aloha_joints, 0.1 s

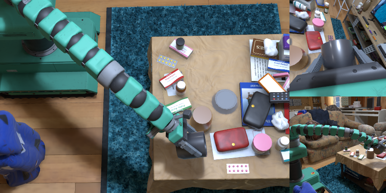R joints 68 30 -13 3 24 9 111, 708 -658 171, 72 -40 -57, -5 -85 52, 91. Torso joints 32. Camera 564 -1080 1633, -3 38 -92, 100 -1 -3
[1.190, 0.527, -0.230, 0.046, 0.420, 0.154, 1.937, 0.82, 0.032]

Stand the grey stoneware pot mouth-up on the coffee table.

[1.120, 0.516, -0.183, 0.066, 0.503, 0.147, 2.072, 0.73, 0.031]
